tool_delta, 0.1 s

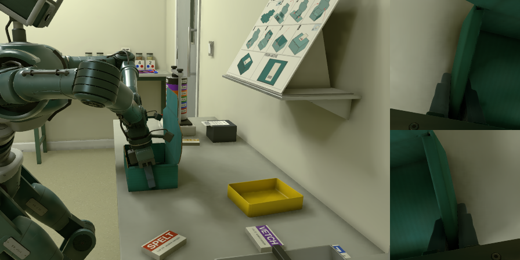R -124 438 1028, 21 98 5, 24 0 -97, 9. L -175 436 1245, 20 98 5, 24 0 -97, 13. Base. Camera 464, 1 26 97, 100 -2 0

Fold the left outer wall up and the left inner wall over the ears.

R500502501499500500499 L500493500500500500494 B500500500
